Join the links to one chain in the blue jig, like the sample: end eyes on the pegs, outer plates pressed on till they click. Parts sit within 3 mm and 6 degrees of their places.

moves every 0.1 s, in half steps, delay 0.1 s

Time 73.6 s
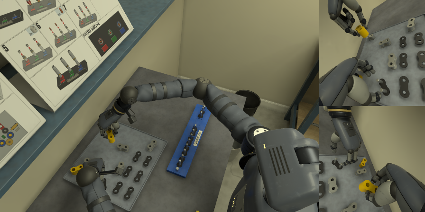C548 R447723415500600500407500464007t515531625i516562626m507544564r490541557l479541552e544685448 L440744377501600500518500402048t515485625i524422626m506422626r490460566l479461560e483709287

hold
Rr500501499
hold
L501506498500502500500
L501516498
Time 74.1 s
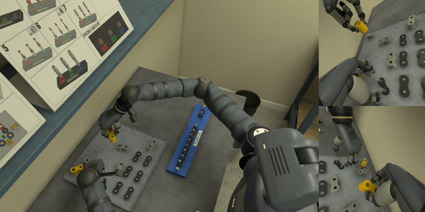C548 R448722415500600500407500464008t515531625i516562626m507545563r490542556l478542551e545684449 L439745377500600500518500402048t515485625i524422626m506422626r490460566l479461560e483710287

L503526499
L503528499
R502498501 L501524498
L500518500
L500512500
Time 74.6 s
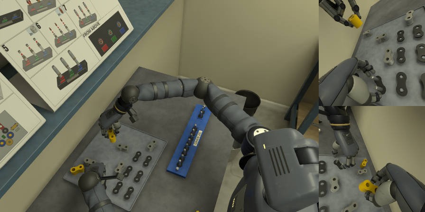C548 R448722415500600500407500464008t515531625i516562626m507545563r490542556l478542551e545684449 L439751376500600500518500402048t515485625i524422626m506422626r490460566l479461560e484713287

hold
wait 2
Rt501509497i501491497r500501499 Lt500494500i500506500m500506500
Ri500492498
Rt501508498r500501500 Lt500494500i500506500m500506500
Ri501493498m500500501r500500501 Lt500495500i500506500m500506500
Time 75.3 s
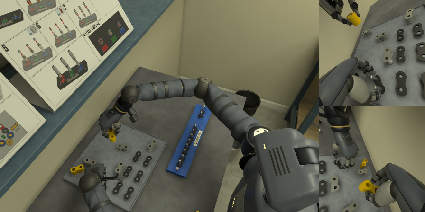C548 R448722415500600500407500464008t515531624i516562626m507545563r490543556l478542551e545684449 L439752377500600500518500402039t515480625i524427626m506426626r490460566l479461560e484714287

Rt501507498i501492498 Lt499500500i500506500m500506500
Rl500500501 Li499507499m500500499
Rm500500501r500500501 Lt500494499i499502499m500502499r500500499
Lt501492499r500500497l500500498
R511498501500504500500 L501486498
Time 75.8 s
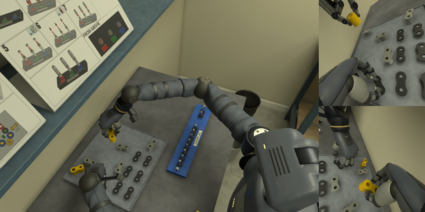C548 R448722415500600500407500464008t516531624i515563626m507545564r490543557l478542552e545684449 L439752377500600500518500402034t515480625i524433626m506430625r490460566l479461560e484714287

R529498505500512500500i501493498m500500501 L501464498i500502500m500503499r500500497l500500497
R541498509500516500500t500506499l501499501 L507436504500498500500r500500497
R541496509500516500500 L516410512500496500500r500499498l500499498e487456499
R528496507500512500500m500500501r500499501 L528402520500492500500i499503499r500499498
R512498502 L540410527499490502500t501493499m500504499l500499498
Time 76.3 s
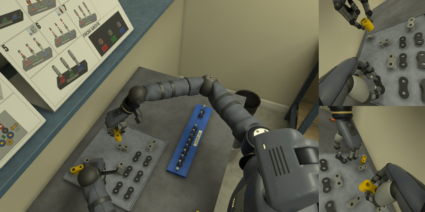C548 R455722416500600500404500473008t516531624i515562626m507545565r490543558l478541553e552684452 L441740378500600500519500402033t515478625i524431626m506430626r490460562l478460556e482708287

R503500499 L540428530500490500500i499504499r500499498
L532446525500492500500
L520468514
L509486505i499503499l501500499
hold
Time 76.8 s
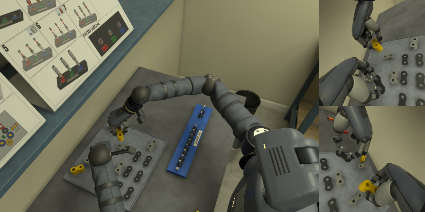C548 R457722417500600500403500475008t516531625i515562626m507545565r490542558l479541553e553684453 L449723384499600500526500404032t516478625i524432625m506430626r490458559l478459554e481700290

hold
hold
B500500498
B500500490
B500500478
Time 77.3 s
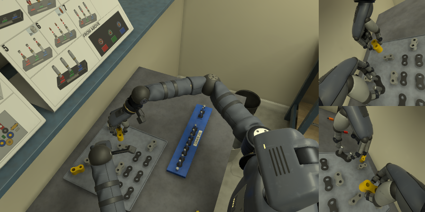C548 R457722417500600500403500475008t516531625i515562626m507545565r490542558l479541553e554684453 L449722384500600500526500404032t516478625i524432625m506430626r490458559l479459553e481700291

R503498502 Lt500492498r499500499 B500500466
R504498505 L504498505 B500500455
B500500446
R503498502 B500500438
B500500432
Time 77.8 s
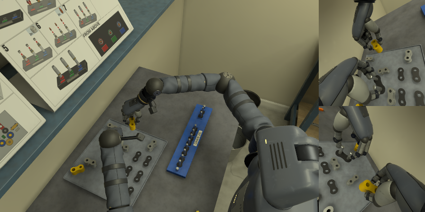C548 R471722434500600500401500489008t516531625i515562626m507545565r490542558l479541553e572684457 L460722403500600500513500401032t515478624i524432625m505430626r490458559l479459553e479700306

L502498501 B500500426
B500500423
R503498499 Lt499493499m501504499 B500500421
Rt499507498 B500500422
B500500423
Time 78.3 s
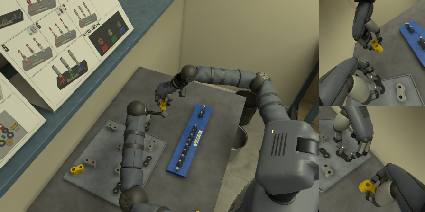C548 R508723462500600500401500517008t516531625i515562626m507545565r490542558l479541553e611684456 L488722436500600500485500401032t515478624i524432625m506430626r490458559l479459553e480700337

B500500427
B500500432
B500500439
B500500447
L498498496 B500500457
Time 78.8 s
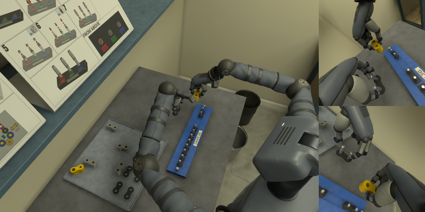C548 R549723479500600500409500542008t514531624i515562626m507545565r490542558l479541553e647684445 L523722458500600500460500409032t514478624i524432625m506430626r490458559l479459553e489700365

R497496498 B500500468
Lt502493499 B500500479
R495498497t502507498 L497500498 B500500490
R494498499 L495500497
R497498498
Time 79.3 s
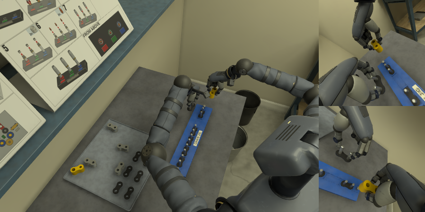C548 R567722482500600500414500552008t514531624i515562626m507545565r490542558l479541553e660684438 L538722464499600500450500413032t515478624i524432625m506430626r490458559l479459553e494700376

hold
hold
hold
L514512496497496498500
L529528494492494493500
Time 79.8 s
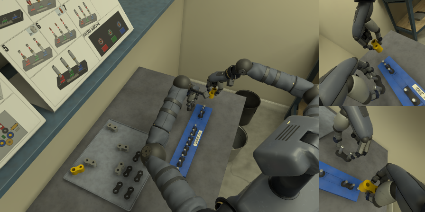C548 R566722482500600500414500552008t515531624i515563626m507545565r490542558l479541553e660684438 L538722464500600500450500413032t516478624i524432625m506430626r490458559l479459553e494700376

L546548492488490489500e516516504
L551564492485486487500e510506503
L536576493487488490500e502510497
L518576497e503522495
L506562497499498497500
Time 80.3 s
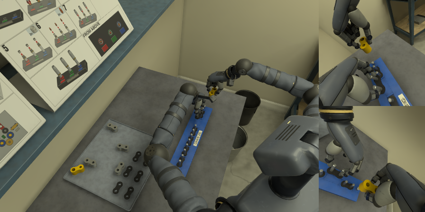C548 R566722482500600500414500552008t515531624i515563626m507545565r490542558l479541553e660684438 L548737462509599490458494409032t516478624i524432625m506430626r490458558l479459553e496703376

L501542498
L500522500
Lt499493499i500502500
hold
hold
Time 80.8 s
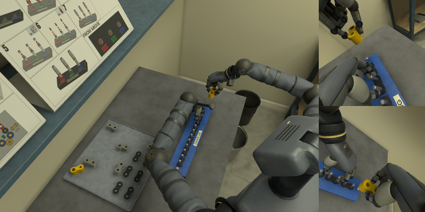C548 R566722482500600500414500552008t515531624i515563626m507545565r490542558l479541553e660684438 L549747462510599489459494409032t515478624i524431625m506430626r490458559l479459553e497708375

hold
hold
L501498498
hold
hold
Lt501493499
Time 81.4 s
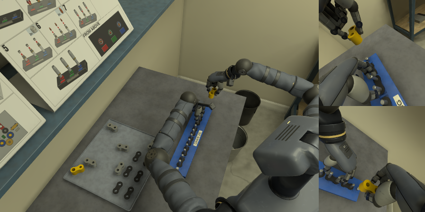C548 R566722482500600500414500552008t515531624i515563626m507545565r490542558l479541553e660684438 L549747462510599490459495409032t514478624i524431626m506430626r490458558l479459553e497708375

Rt499507498
hold
L498498499501496498500
L497500498502494497500
L497504498
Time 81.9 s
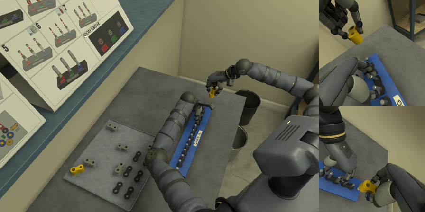C548 R566722482500600500414500552008t514531624i515563626m507545565r490542558l479541553e660684438 L549747462510599490460495409032t515478624i524431626m506430626r490458558l479459553e497709375

L498508499
Rt501507498 L498510499
L500506500
L501502503
L501500503501500498500
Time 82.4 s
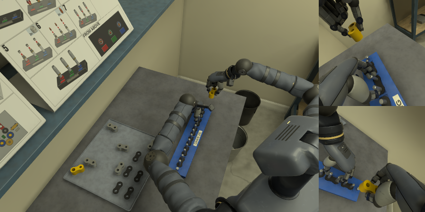C548 R566722482500600500414500552008t514531624i515563626m507545565r490542558l479541553e660684438 L549749462512599491461496408032t515478624i524431626m506430626r490458558l479459553e496710374

L498500499506500497500
L498500496509500496500t502493499
L498500496507500500500
L498500496504500505500
Rt502507499 L501500498505500512500
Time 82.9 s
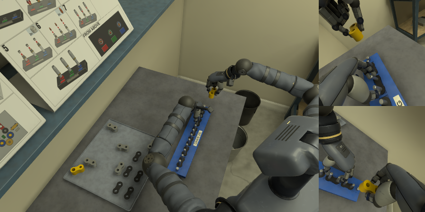C548 R566722482500600500414500552008t514531624i515563626m507545565r490542558l479541553e660684438 L549749462513599495461501408032t516478625i524431626m506430626r490458559l479459553e495712372

L504498498509500517500
L507500495509500517500
L505502496507500516500
L504502498505500512500
L504500498503500506500
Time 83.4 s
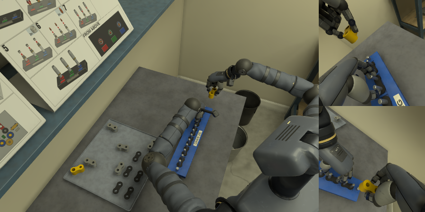C548 R566722482500600500414500552008t515531625i515563626m507545565r490542558l479541553e660684438 L549750461500600501461501408032t516478625i525431626m506430626r490458558l479459553e495711373

L503500499500500500500
L501500498498500496500
L501500498498500496500t499493498i499503499
hold
hold
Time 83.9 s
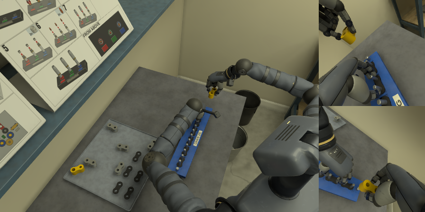C548 R566722482500600500414500552008t515531625i515563626m507545565r490542558l479541553e660684438 L549750461499600501461501408032t516477624i524431625m506430626r490458558l479459553e495711373

hold
hold
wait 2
L501500498
hold
hold
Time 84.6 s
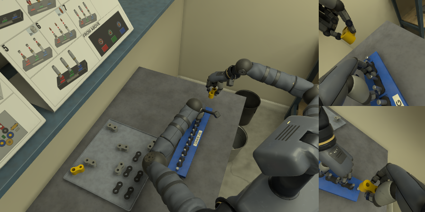C548 R566722482500600500414500552008t515531625i515563626m507545565r490542558l479541553e660684438 L550750461499600501461501408032t515478624i524432625m506430626r490458558l479459553e495711373

Lt500495500i500502500m500503499
Lt500498500i500501500m500501500
Lt500501500i500499500m500499500
Lt500502500i500498500m500498500
Lt500503500i500496500m500497500
Lt500503500m500496500
Lt500501500
Li500498500m500498500
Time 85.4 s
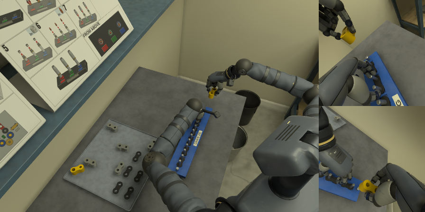C548 R566722482500600500414500552008t515531625i515563626m507545565r490542558l479541553e660684438 L550750461499600501461501408039t515481624i525428625m506426626r490458558l479459553e495711373

R498502499t499507498 L500496500i500498500m500498500r500500501l500500501
R489520503500496500500 L500476500m501498500
R478540506500490500500 L497450498
R471562506500484500500 L480426491i499499500r500500502l500500502
R468576507500484500500 L460414482498500499500m500501500r500502503e463456493
